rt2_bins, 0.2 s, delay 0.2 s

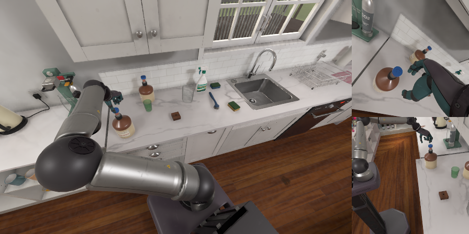R 633 151 314, 0 0 -100, 91 -41 0, 53, tips 15 13 125, 24 81 125, 6 81 126, -10 40 66, -21 39 60. Base. Camera 9 116 833, 56 -33 -76, -51 -86 0

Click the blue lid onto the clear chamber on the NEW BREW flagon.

1 128 128 128 128 128 128 113 128 128 128 128 128 128 128 128 128 128 128 128 128 128 128 128 128 128
